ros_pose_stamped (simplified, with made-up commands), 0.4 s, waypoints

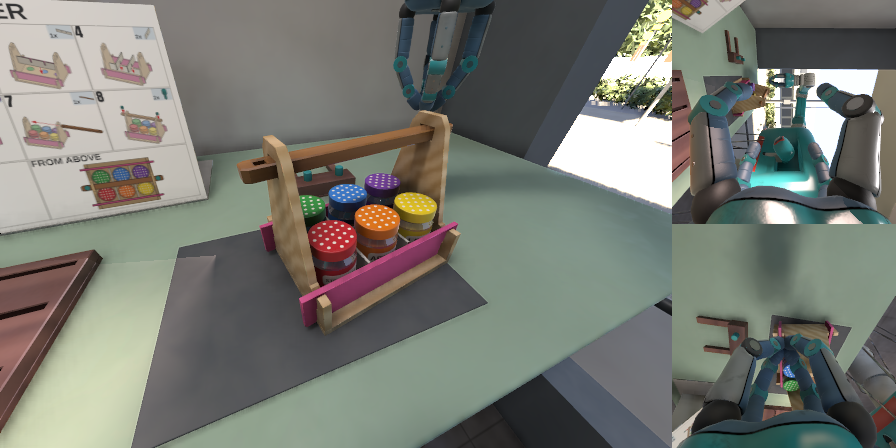R 386 -252 138, -1 -1 -100, -79 61 0, 2, tips 0 -7 123, 8 0 124, 0 8 123, -8 0 123. L 387 290 214, 18 -98 -1, 70 12 70, 91, tips 0 53 123, 52 0 123, 0 -52 124, -53 0 123. Base. Head -24 38. Camera 156 -35 184, 72 -32 -62, -40 -92 0
right_pose: {position: {x: 0.3859, y: -0.2522, z: 0.1381}, orientation: {x: 0.439, y: -0.898, z: 0.003, w: 0.005}}
right_gripper: {position: 0.0019}
right_thumb: {thumb_x: 0.0000, thumb_y: -0.0075, thumb_z: 0.1231}
right_index: {index_x: 0.0080, index_y: 0.0000, index_z: 0.1238}
right_middle: {middle_x: 0.0000, middle_y: 0.0078, middle_z: 0.1230}
right_ring: {ring_x: -0.0082, ring_y: 0.0000, ring_z: 0.1233}
left_pose: {position: {x: 0.3875, y: 0.2896, z: 0.2138}, orientation: {x: 0.628, y: 0.330, z: -0.213, w: 0.672}}
left_gripper: {position: 0.0913}
left_thumb: {thumb_x: 0.0000, thumb_y: 0.0525, thumb_z: 0.1233}
left_index: {index_x: 0.0523, index_y: 0.0000, index_z: 0.1233}
left_middle: {middle_x: 0.0000, middle_y: -0.0521, middle_z: 0.1235}
left_ring: {ring_x: -0.0526, ring_y: 0.0000, ring_z: 0.1230}
base: {forward: 0.0000, left: 0.0000, turn_left: 0.000}
head: {pan: -0.414, tilt: 0.663}

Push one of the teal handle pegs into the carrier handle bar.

right_pose: {position: {x: 0.4638, y: -0.1991, z: 0.0981}, orientation: {x: 0.445, y: -0.896, z: 0.001, w: 0.006}}
right_gripper: {position: 0.0279}
right_thumb: {thumb_x: 0.0000, thumb_y: -0.0208, thumb_z: 0.1231}
right_index: {index_x: 0.0212, index_y: 0.0000, index_z: 0.1238}
right_middle: {middle_x: 0.0000, middle_y: 0.0200, middle_z: 0.1230}
right_ring: {ring_x: -0.0207, ring_y: 0.0000, ring_z: 0.1236}
left_pose: {position: {x: 0.3878, y: 0.2892, z: 0.2138}, orientation: {x: 0.632, y: 0.328, z: -0.212, w: 0.670}}
left_gripper: {position: 0.0920}
left_thumb: {thumb_x: 0.0000, thumb_y: 0.0532, thumb_z: 0.1231}
left_index: {index_x: 0.0523, index_y: 0.0000, index_z: 0.1232}
left_middle: {middle_x: 0.0000, middle_y: -0.0520, middle_z: 0.1233}
left_ring: {ring_x: -0.0529, ring_y: 0.0000, ring_z: 0.1229}
base: {forward: 0.0007, left: 0.0000, turn_left: -0.001}
